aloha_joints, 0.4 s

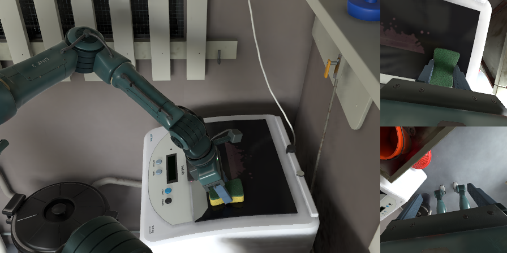R joints 104 10 -87 76 -77 98 -112, 481 1 1032, 0 0 -100, 0 -100 0, 110. L joints 95 82 -116 99 65 -51 52, 468 506 815, 40 18 -90, 39 -92 -1, 45. Torso joints 340. Camera 611 -163 1544, -26 74 -62, 94 34 1
[1.654, 1.429, -2.030, 1.730, 1.126, -0.883, 0.914, 0.41, 1.820, 0.180, -1.523, 1.334, -1.352, 1.716, -1.963, 1.00, 0.340]

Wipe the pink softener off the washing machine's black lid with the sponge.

[1.666, 1.444, -2.017, 1.746, 1.133, -0.908, 0.903, 0.69, 1.820, 0.180, -1.523, 1.335, -1.352, 1.716, -1.962, 1.00, 0.340]
